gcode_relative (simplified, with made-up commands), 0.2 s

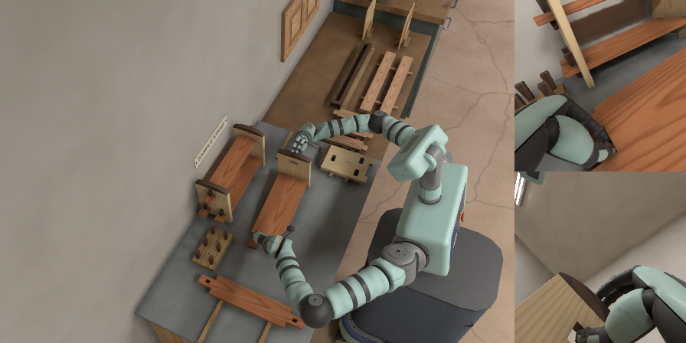R 571 -75 1009, 0 99 -10, -2 10 99, 37, tips 13 14 104, 17 64 105, 3 64 105. L 565 210 839, 0 -43 -91, -100 0 0, 0, tips 13 -32 104, 14 -47 105, 5 -36 63. Base. Camera 197 963 2363, 28 -54 -80, -90 -43 -3

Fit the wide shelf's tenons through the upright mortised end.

T1 G91 G1 X0.0 Y-0.4 Z0.0 A0.0 B0.0 C0.0 S22.1
T1 M100 (thumb) -1.3 -8.5 4.5
T1 M100 (index) 0.2 5.9 2.6
T1 M100 (middle) 0.4 2.3 1.4
